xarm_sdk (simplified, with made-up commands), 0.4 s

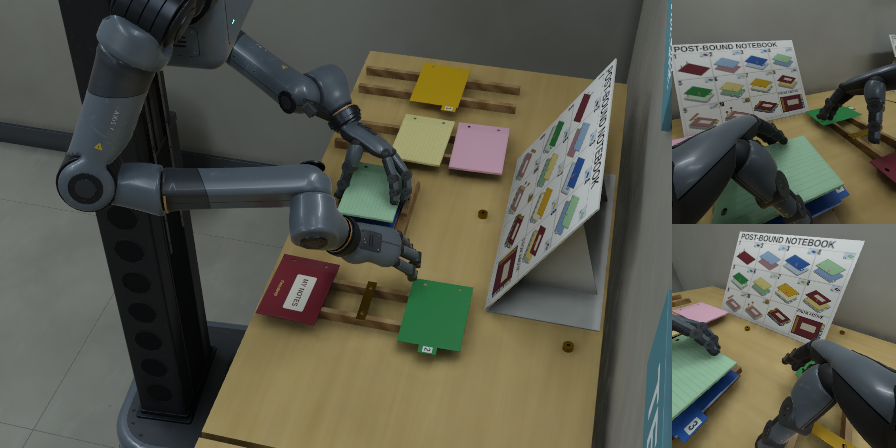R 383 -185 64, -9 47 -88, 99 9 -5, 96, tips 17 -12 122, 29 104 124, 6 106 125, -18 106 121. L 345 -26 62, 4 -56 -83, -98 12 -13, 96, tips 17 12 122, 28 -95 126, 6 -107 124, -18 -106 121. Base. Camera 552 -1443 1288, -14 73 -67, 98 17 -2
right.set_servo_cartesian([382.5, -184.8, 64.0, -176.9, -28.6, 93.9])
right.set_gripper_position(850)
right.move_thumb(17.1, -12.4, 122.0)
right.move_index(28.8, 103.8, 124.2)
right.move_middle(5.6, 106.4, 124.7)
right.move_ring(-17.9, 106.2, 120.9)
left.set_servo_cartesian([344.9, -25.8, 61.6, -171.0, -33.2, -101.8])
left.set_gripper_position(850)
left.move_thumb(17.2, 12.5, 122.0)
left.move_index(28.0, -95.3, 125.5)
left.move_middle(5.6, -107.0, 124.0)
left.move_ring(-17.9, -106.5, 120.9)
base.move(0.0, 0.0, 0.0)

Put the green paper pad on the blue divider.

right.set_servo_cartesian([382.6, -184.8, 64.0, -176.9, -28.6, 93.9])
right.move_thumb(17.1, -12.5, 122.3)
right.move_index(29.0, 105.7, 124.5)
right.move_middle(5.6, 106.6, 124.6)
right.move_ring(-18.4, 105.9, 120.9)
left.set_servo_cartesian([344.1, -25.2, 54.7, -171.0, -33.2, -102.0])
left.set_gripper_position(727)
left.move_thumb(17.0, 6.1, 124.1)
left.move_index(28.4, -95.8, 125.4)
left.move_middle(5.6, -101.9, 124.6)
left.move_ring(-17.3, -104.7, 120.8)
base.move(0.1, 0.0, 0.0)
